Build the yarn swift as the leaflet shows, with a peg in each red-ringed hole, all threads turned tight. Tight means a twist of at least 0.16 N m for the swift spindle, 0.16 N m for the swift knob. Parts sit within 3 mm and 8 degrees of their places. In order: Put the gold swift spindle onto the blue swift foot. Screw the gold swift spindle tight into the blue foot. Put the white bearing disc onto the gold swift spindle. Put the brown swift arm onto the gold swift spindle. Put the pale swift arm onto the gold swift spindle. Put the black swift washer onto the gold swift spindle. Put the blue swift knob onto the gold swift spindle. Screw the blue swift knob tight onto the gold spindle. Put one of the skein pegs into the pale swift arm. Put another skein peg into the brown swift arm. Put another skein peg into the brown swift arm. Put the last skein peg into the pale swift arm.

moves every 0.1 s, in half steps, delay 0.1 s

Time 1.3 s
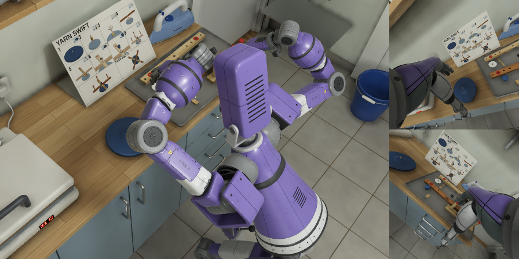C553 R576807565500600500413500549096t515488623i521606624m504606625r487607622e652809545 L500781507500600500587500451096t515512623i521394624m504394625r487393622e485753432

hold
Rt500506501i500494501m500494500r500494500 L495500487
Rt500511501i500489501m500488500r500488500 L487500466
Rt500511501i500488501m500488500r500488500 L473500438
Rt500512500i500488500m500488500r500488500 L464500414
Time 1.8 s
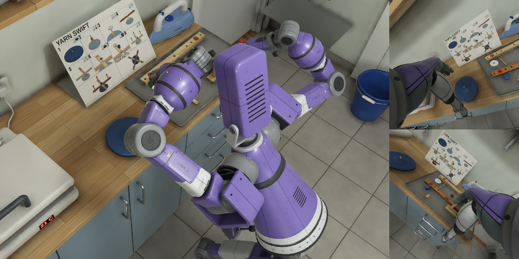C553 R576807565500600500413500549085t515496624i521596626m504597625r488597622e652809545 L499781502500600500587500450096t515512623i521394624m504394625r487393622e483754429

Rt500512500i500489500m500488500r500488500 L459500400
Rt500512500i500490500m500488500r500488500 L455500394e480526394
Rt500512500i500489500m500488500r500488500 L455500394e488530391
Rt500504500i500498500m500499500r500495500 L457498395e494536392
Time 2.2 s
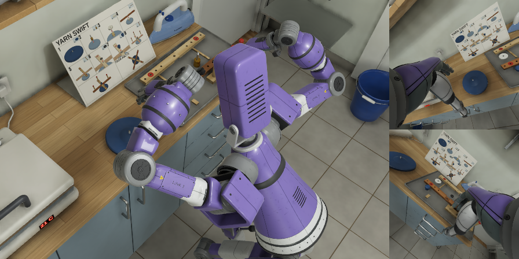C553 R576807565500600500413500549056t515511624i521582626m504582625r488582622e652809545 L490782481500600501587500450096t515512623i521394624m504394625r487393622e478759409

Rt501516498i500491499m500496499r500496500 L456500393e501542395
Rt500501500i500496500m500496500r500498500 L456500393e507546398
Rt500502500i500497500m500498500 L455500394e516546402
Rt501513497i500491498m500494499 L455500394
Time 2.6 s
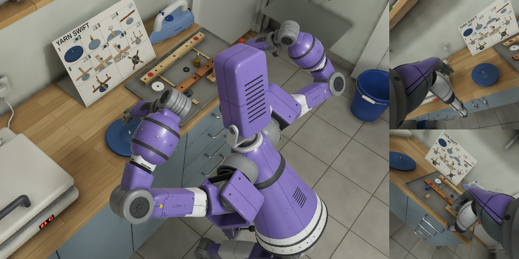C553 R576807565500600500413500549039t516522624i521575625m504577625r488577622e652809545 L482781462500600501587500450096t515512623i521394624m504394625r487393622e478768387

Rt500499500i500501500m500499500 L458500398
L458500402
Ri500505501 L465500416
L471500432
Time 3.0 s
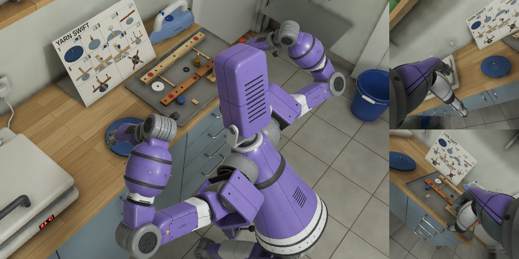C553 R576807565500600500413500549038t515522624i521574625m504575625r488576622e652809545 L473781440500600500587500450096t515512623i521394624m504394625r487393622e483778368

L482500457
L492500483
hold
hold
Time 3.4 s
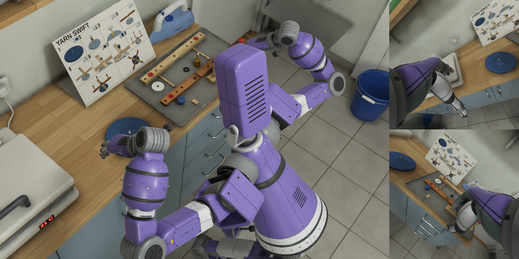C553 R576807565500600500413500549042t515518624i521575625m504575625r488576622e652809545 L469782430500600500587500450096t515512623i521394624m504394625r487393622e487783362

hold
B505501500
B516504500
B526507500
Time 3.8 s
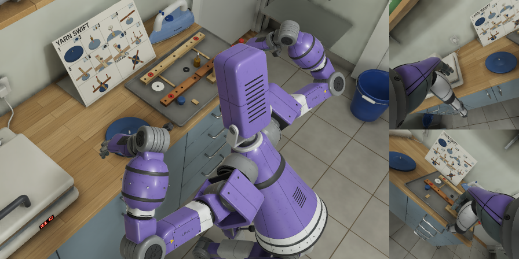C553 R576807565500600500413500549042t515518624i521575625m504575625r488576622e651809545 L468781430500600500587500451096t515512623i521394624m504394625r487393622e486783362

B527508500
L496502500 B517505500
hold
L512494497
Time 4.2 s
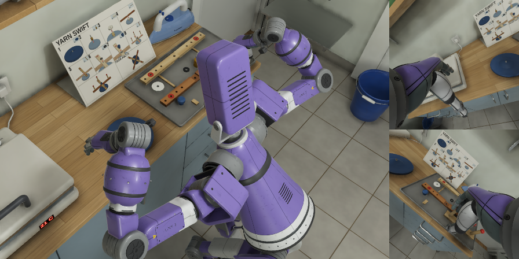C553 R565807568501600500413501549042t515518624i521575625m504575625r488576622e642809548 L457782433501600500587499451096t515512623i521394624m504394625r487393622e477783364

hold
hold
hold
hold
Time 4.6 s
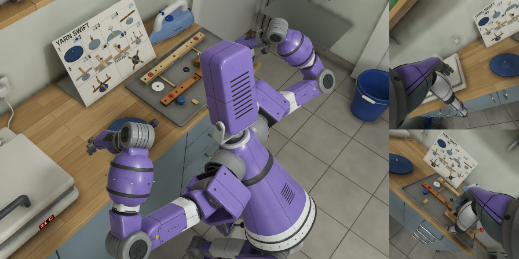C553 R566807568500600500413500549042t515518624i521575625m504575625r488576622e642809548 L459782433500600500587500451096t515512623i521394624m504394625r487393622e477783364

hold
hold
hold
hold
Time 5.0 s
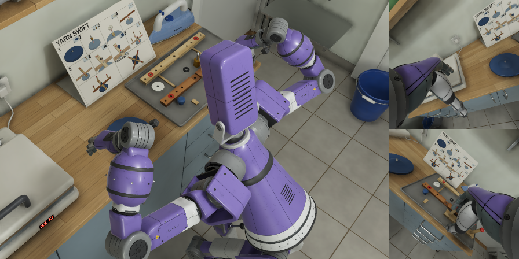C553 R566807568500600500413500549042t515518624i521575625m504575625r488576622e642809548 L459781433500600500587500451096t515512623i521394624m504394625r487393622e477783364

hold
R499502502499498502500
R498504504497498503500
R498504505495498502500e495514506
R497504507495496502500e491514509
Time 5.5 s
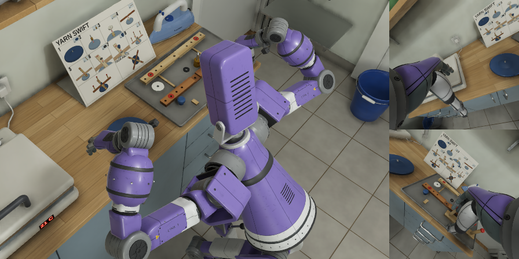C553 R566808568499600499413500549042t515518624i521575625m504575625r488576622e642809547 L459781433500600500587500451096t515512623i521394624m504394625r487393622e477783364

R494506508494494504500e489518510
R493508510493492506500e493518506
R493510510493492506500e490518507
R491512511490490507500e487524509
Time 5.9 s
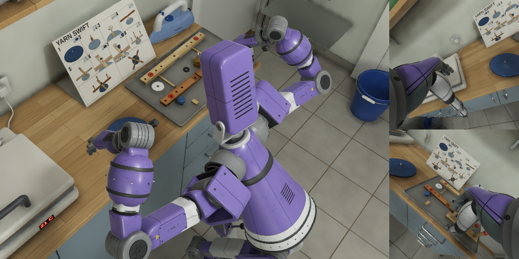C553 R565809570496600494411499545042t515518624i521575625m504575625r488576622e640813549 L459782433500600500587500451096t515512623i521394624m504394625r487393622e477783364

R487512514490490507500e486526511
R484514515490488508500e481526513
R482514516490486508500e477524516
R479516517491484509500e472526518
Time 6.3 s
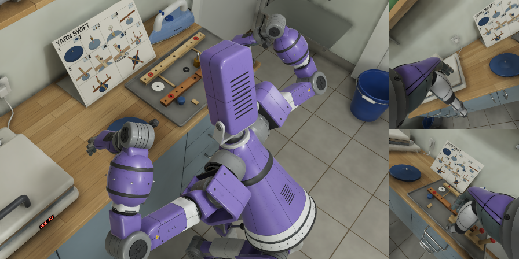C553 R562812572492599487408498538042t515518624i521575625m504575625r488576622e637817552 L459782433500600500587500451096t515512623i521394624m504394625r487393622e477783364

R476518515491484509500e473526516
R474518514490484508500e470526517
R469516515490482508500e466520522
R465516515491480509500e463522523
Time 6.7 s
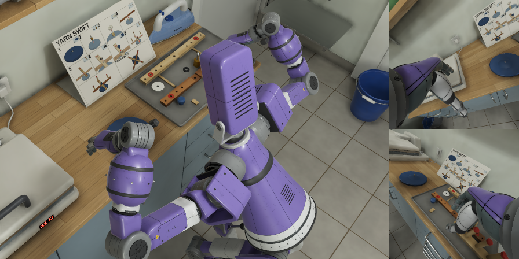C553 R557815575488597478404494527042t515518624i521575625m504575625r488576622e631823555 L459781433500600500587500451096t515512623i521394624m504394625r487393622e477783364

R462516516493478510500e461520522
R458516514493478510500e459516523
R454516514494478508500e456512524
R453516512494478508500e454510523
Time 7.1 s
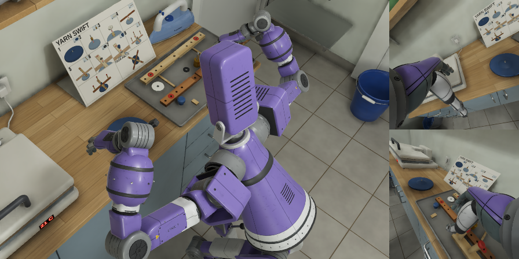C553 R550818578485595471402489514042t515518624i521575625m504575625r488576622e623827560 L459781433500600500587500451096t515512623i521394624m504394625r487393622e477783364

R453512512497478507500e454506523
R451512511499476508500e454502523
R449510510499476506500e454494525
R449510510502478505500e454492523
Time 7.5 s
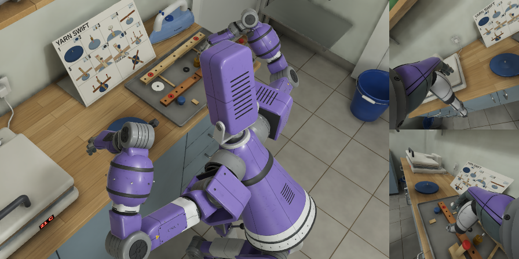C553 R539821580486593465401484496042t515518624i521575625m504575625r488576622e613828565 L459782433500600500587500451096t515512623i521394624m504394625r487393622e477783364

R449508510503480503500e453492521
R454506510503480503500e456486520
R456504511505480502500
R459504512507482503500
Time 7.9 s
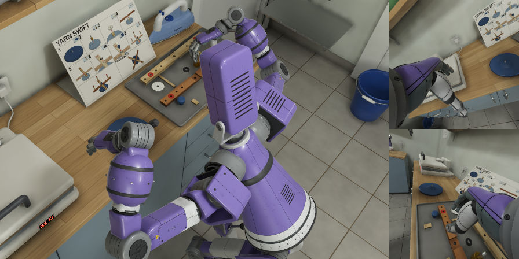C553 R529822582490593464404481480042t515518624i521575625m504575625r488576622e604825570 L459781433500600500587500451096t515512623i521394624m504394625r487393622e477783364

R461502513508484501500e465476515
R465502515508486501500e471468515
R471498520511488500500e476464513
R477498522511490500500e477466512
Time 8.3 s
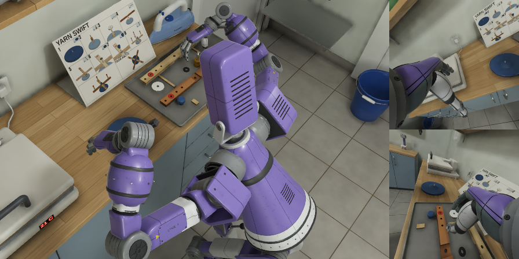C553 R521823585493594468407482467042t515518624i521575625m504575625r488576622e596819574 L459782433500600500587500451096t515512623i521394624m504394625r487393622e477783364

R482496525512490499500e481464509
R486494527512492499500e483462508
R491492529512494499500e486462507
R498492530512496499500e491464505
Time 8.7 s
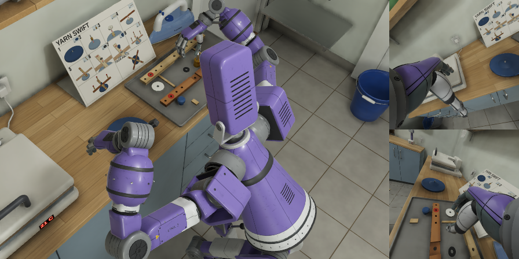C553 R517823590496596474410485459042t515518624i521575625m504575625r488576622e591812576 L459781433500600500587500451096t515512623i521394624m504394625r487393622e477783364

R501492531512496499500e492468503
R505490533512498499500e494464504
R507490534512500499500e499464502
R513488534512500499500e502466501
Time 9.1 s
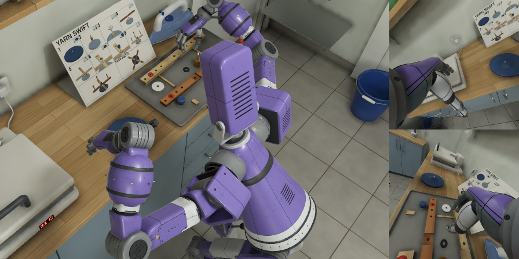C553 R517821597498598482411490455042t515518624i521575625m504575625r488576622e589805577 L459782433500600500587500451096t515512623i521394624m504394625r487393622e477783364

R516490533512500499500e500476500
R516490532510502498500e502476501
R517490530510502498500e504476500
R519490531509502500500e505476498 Le501500498
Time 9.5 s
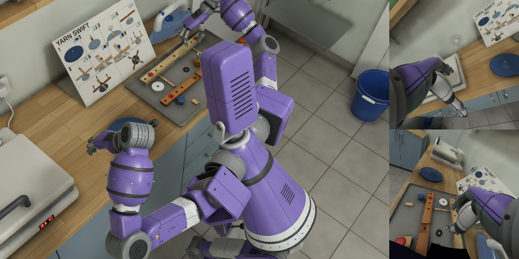C553 R519819604499599489411494454042t515518624i521575625m504575625r488576622e589799577 L459781433500600500587500451096t515512623i521394624m504394625r487393622e477783364

R520490529509502500500e506480496
R520490524507502499500e503484497
R519490522507502499500e506486496
R516494518505502498500e506484496
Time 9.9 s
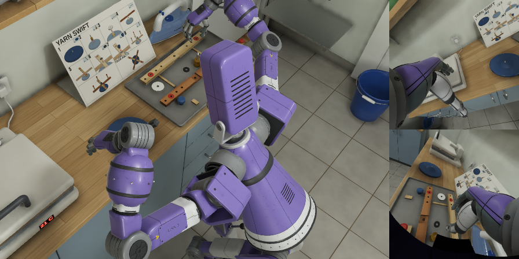C553 R524816611499600496410498456042t515518624i521575625m504575625r488576622e590794576 L459781433500600500587500451096t515512623i521394624m504394625r487393622e477783364

R513494515504502500500
R511494514503502499500
R508496510503502499500
R504496506
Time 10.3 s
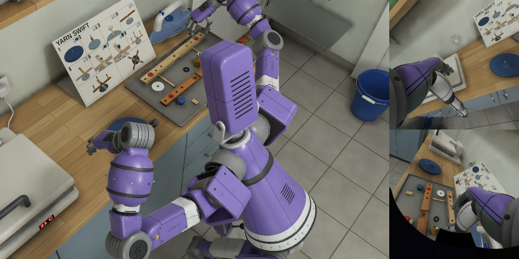C553 R527815615500600499410500457042t515518624i521575625m504575625r488576622e591792576 L459781433500600500587500451096t515512623i521394624m504394625r487393622e477783364

hold
R502500501
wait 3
Ri500501500
Rt500495501i500507501m500504500r500496499
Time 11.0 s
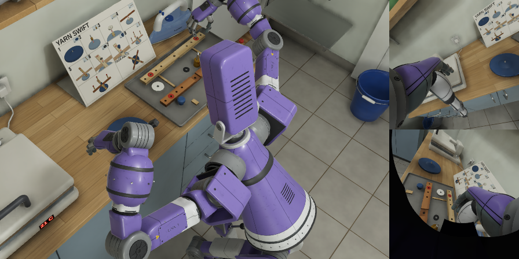C553 R528815615500600500410500457042t515518624i521575625m504575625r488576622e591792576 L459781433500600500587500451096t515512623i521394624m504394625r487393622e477783364

Rt500484502i501518502m501513502r501479489
Rt500476500i502522500m502523501r502466469
Rt500476497i502519498m502525499r502471453
Rt500485497i502513497m501517498r502486461
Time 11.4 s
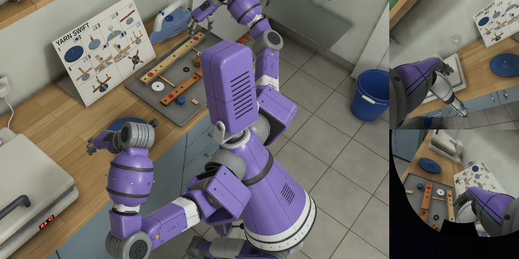C553 R528815615500600500410500457064t515507626i522589627m505584627r488561614e591792576 L459781433500600500587500451096t515512623i521394624m504394625r487393622e477783364

Rr501498481
Rr500499494
Rr500501496
hold
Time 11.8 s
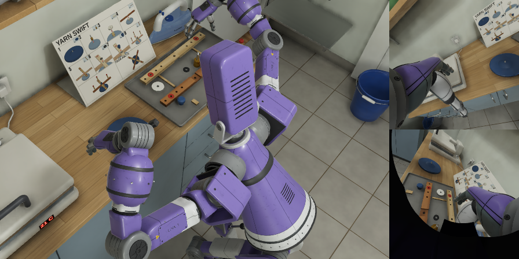C553 R528815615500600500410500457096t515488623i524605624m506606625r490539570e591792576 L459781433500600500587500451096t515512623i521394624m504394625r487393622e477783364

hold
R500486500t500510501i500491501m500494500
R500476500t500516501i500486501m500488500
R500496500t500515501i500486501m500487501
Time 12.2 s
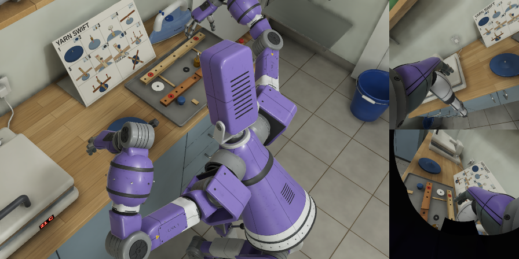C553 R528815615500600500410500457096t515488623i524605624m506606625r490540566e590791576 L459781433500600500587500451096t515512623i521394624m504394625r487393622e477783364

R500530500t500512500i500488500m500487500
R500562500t500513500i500489500m500488500
R502576501502502501500t500513500i500489500m500488500
R500576500t500505500i500495500m500489500
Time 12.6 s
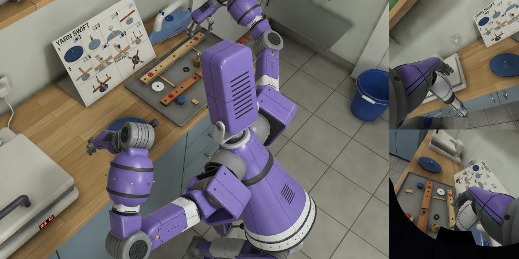C553 R528819615500600500410500457061t515509624i524584626m506587625r490540566e592793576 L459781433500600500587500451096t515512623i521394624m504394625r487393622e477783364

R501566498t500503500i500495500m500495500e521514496 Le499500502
R500552500t500502500i500496500m500496500
R500538500t500499500i500499500m500499500
R500522500t500508499i500496499m500494499r500500498
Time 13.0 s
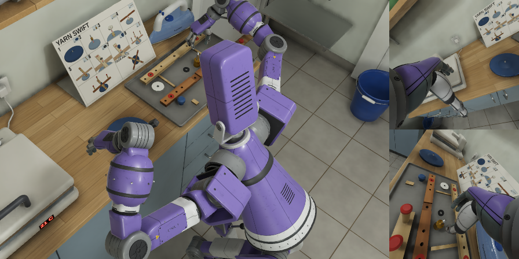C553 R528833615500600501409500458046t515516624i524577626m506577625r490540566e596797576 L459781433500600500587500451096t515512623i521394624m504394625r487393622e477783364

Rt500502500i500499500m500499500r500500499
Rt500505499i500496499m500497499
Rt500498500i500501500m500502500r500500501
hold
hold
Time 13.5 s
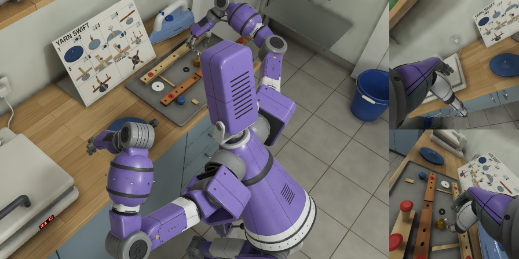C553 R528835615500600501409500458039t515520624i524574625m506574625r490540566e597798575 L459781433500600500587500451096t515512623i521394624m504394625r487393622e477783364

hold
R501518498
R499536497
R501552498
R500558500
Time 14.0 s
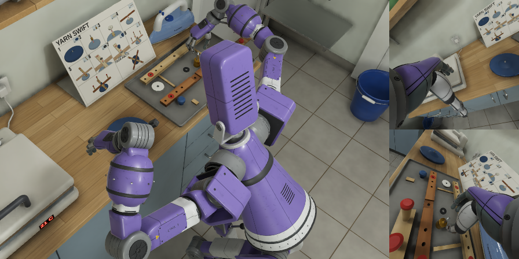C553 R528838615500600501409500458042t515519624i524575625m506575625r490540566e598799575 L459781433500600500587500451096t515512623i521394624m504394625r487393622e477783364

R500560500
R500558500
R500546500
R500536500
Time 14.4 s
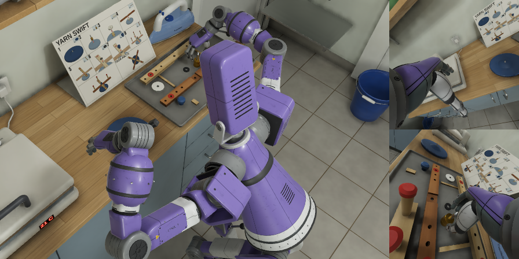C553 R528851615500600500409500458042t515519624i524575625m506575625r490540566e598802575 L459781433500600500587500451096t515512623i521394624m504394625r487393622e477783364

R500520500
hold
hold
hold
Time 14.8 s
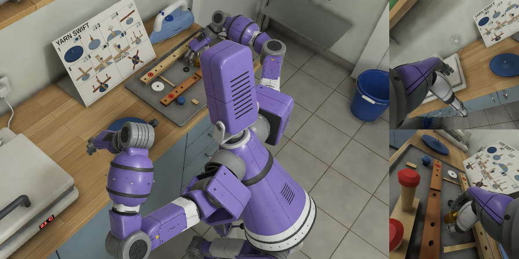C553 R528856615500600500409500458042t515519624i524575625m506575625r490540566e598803575 L459781433500600500587500451096t515512623i521394624m504394625r487393622e477783364

hold
Rt500504500i500496500m500496500
hold
Rt500504500i500496500m500496500
Rt500503500i500496500m500496500
Rt500503500i500496500m500496500
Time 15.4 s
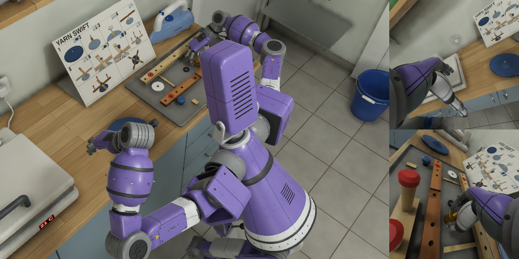C553 R528856615500600501409500458035t515522624i524572625m506572625r490540566e598803575 L459781433500600500587500451096t515512623i521394624m504394625r487393622e477783364

Rt500503500i500496500m500496500
Rt500503500i500496500m500496500
Rt500503500i500496500m500496500
Rt500499500i500496500m501500500
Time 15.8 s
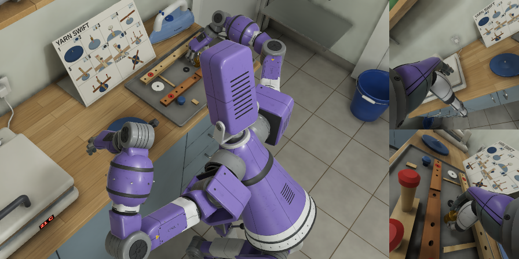C553 R528856615500600501409500458026t515525624i524566625m506566625r490540566e598803575 L459781433500600500587500451096t515512623i521394624m504394625r487393622e477783364

Rt500503499i500499499m500499499
Rt501511497i499496498m500496498r500500497
Rt501516496i499494498m500493498
Rm500493498r500500497
Ri499493499r500500497
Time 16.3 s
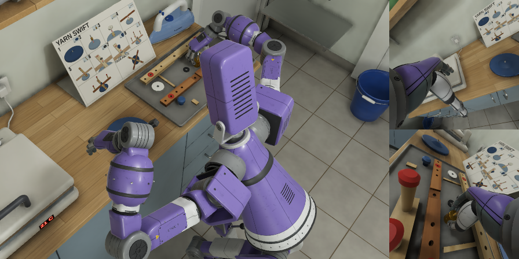C553 R528856615500600501409500458023t515527624i524565625m506566625r490540563e598803575 L459781433500600500587500451096t515512623i521394624m504394625r487393622e477783364

Rt501515496i499492498m499492497r500500497
Rr500500497
Rr500500497
Rt502516496
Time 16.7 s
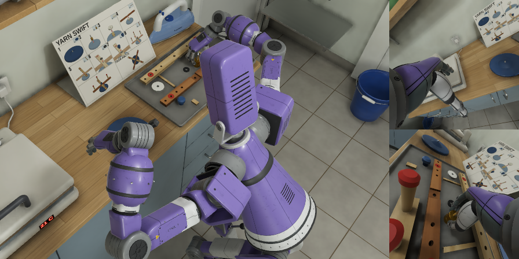C553 R528856615500600501409500458023t515527624i524564625m506565625r490540560e598803575 L459781433500600500587500451096t515512623i521394624m504394625r487393622e477783364

Rr500501498
Rt502517496i498492498r500501498
hold
R500488500r500501499
R501468498
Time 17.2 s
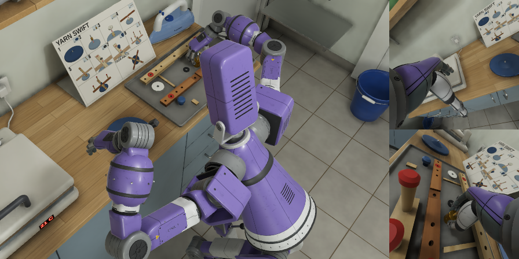C553 R528856615500600501409500458022t515528624i524565625m505565625r490541557e598803575 L459781433500600500587500451096t515512623i521394624m504394625r487393622e477783364

R491448485500496500500
R479436464500490500500t501516495r499501499
R461438441500484500500
R451454423500478500500e492486503
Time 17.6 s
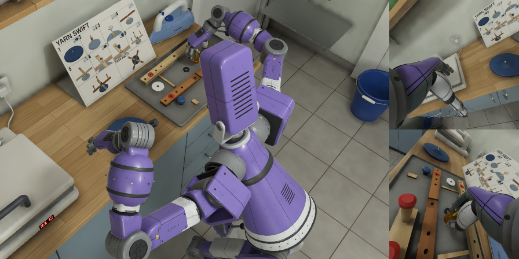C553 R525845610500600501411500454022t516528624i523565625m505565625r490543556e599801575 L459781433500600500587500451096t515512623i521394624m504394625r487393622e477783364

R445472414500476500500e485488504
R442482410498476499500e478490505
R441486407498476499500
R443486408499476502500
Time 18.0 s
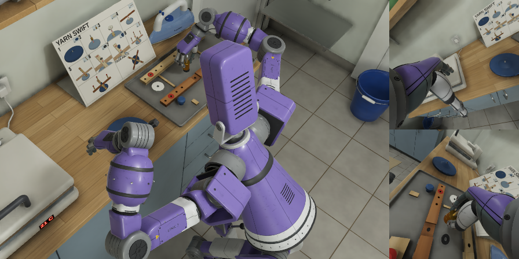C553 R515840594500600501419501441022t516528624i523565625m505565625r489543555e596799576 L459782433500600500587500451096t515512623i521394624m504394625r487393622e477783364

R441488407499474502500
R441488407497474501500
R441488407498474499500e441490504
R442488410500476500500t500516495i499491497e443486500
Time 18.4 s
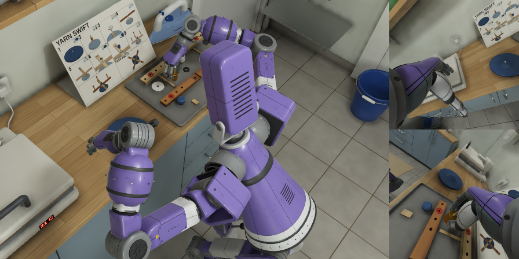C553 R502838575500600501432500427022t516528624i523565625m505565625r489543555e587798577 L459781433500600500587500451096t515512623i521394624m504394625r487393622e477783365

R442486406500476500500e437486498
R443488408499476502500e432488496
R442488410499476502500
R443488408500476500500
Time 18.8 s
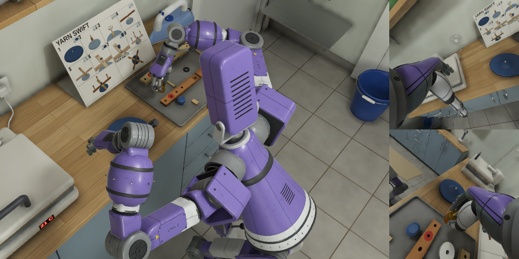C553 R489835553500600501447500415022t515527624i524565625m505565625r489543555e573796577 L459782433500600500587500451096t515512623i521394624m504394625r487393622e477783364

R441488407500476500500
R441488407500474500500e411488473
R443488408499474502500e414488468
R444488409499476502500e416488462
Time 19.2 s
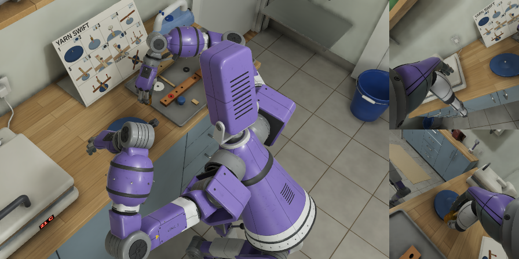C553 R476833534500600501464501407022t515527624i524565625m505565625r489543555e555794572 L459781433500600500587500451096t515512623i521394624m504394625r487393622e477783364

R443498408500476500500e413498454
R444508411500476500500e414502448
R451524423499480502500e431510454
R465540447499486502500
